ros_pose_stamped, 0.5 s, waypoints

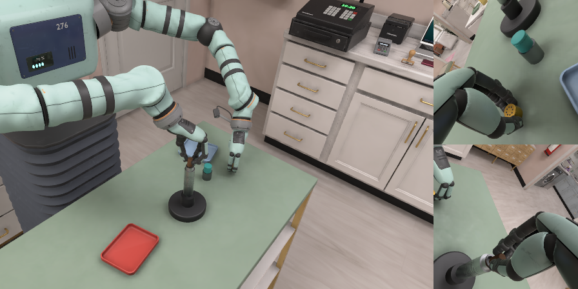R 533 37 172, 0 0 -100, 85 52 0, 6, tips 13 27 104, 18 45 106, 3 47 105. L 533 245 13, 0 0 -100, -57 82 0, 13, tips 13 -25 104, 20 -50 105, 6 -50 105. Base. Camera 887 -429 664, -42 68 -61, 80 59 10
right_pose: {position: {x: 0.5325, y: 0.0369, z: 0.1717}, orientation: {x: 0.489, y: 0.872, z: 0.000, w: 0.000}}
right_gripper: {position: 0.0057}
right_thumb: {thumb_x: 0.0125, thumb_y: 0.0275, thumb_z: 0.1044}
right_index: {index_x: 0.0182, index_y: 0.0446, index_z: 0.1059}
right_middle: {middle_x: 0.0032, middle_y: 0.0469, middle_z: 0.1050}
left_pose: {position: {x: 0.5325, y: 0.2452, z: 0.0127}, orientation: {x: -0.301, y: 0.954, z: -0.001, w: 0.001}}
left_gripper: {position: 0.0127}
left_thumb: {thumb_x: 0.0126, thumb_y: -0.0250, thumb_z: 0.1043}
left_index: {index_x: 0.0198, index_y: -0.0504, index_z: 0.1055}
left_middle: {middle_x: 0.0058, middle_y: -0.0502, middle_z: 0.1054}
base: {forward: 0.0000, left: 0.0000, turn_left: 0.000}

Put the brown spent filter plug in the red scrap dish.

right_pose: {position: {x: 0.5282, y: -0.0317, z: 0.1745}, orientation: {x: 0.489, y: 0.872, z: 0.000, w: 0.000}}
right_gripper: {position: 0.0000}
right_thumb: {thumb_x: 0.0135, thumb_y: 0.0341, thumb_z: 0.1032}
right_index: {index_x: 0.0177, index_y: 0.0397, index_z: 0.1043}
right_middle: {middle_x: 0.0034, middle_y: 0.0453, middle_z: 0.1043}
left_pose: {position: {x: 0.5327, y: 0.2450, z: 0.0129}, orientation: {x: -0.297, y: 0.955, z: 0.000, w: -0.001}}
left_gripper: {position: 0.0000}
left_thumb: {thumb_x: 0.0131, thumb_y: -0.0320, thumb_z: 0.1029}
left_index: {index_x: 0.0191, index_y: -0.0472, index_z: 0.1046}
left_middle: {middle_x: 0.0056, middle_y: -0.0478, middle_z: 0.1039}
base: {forward: 0.0000, left: 0.0001, turn_left: 0.000}
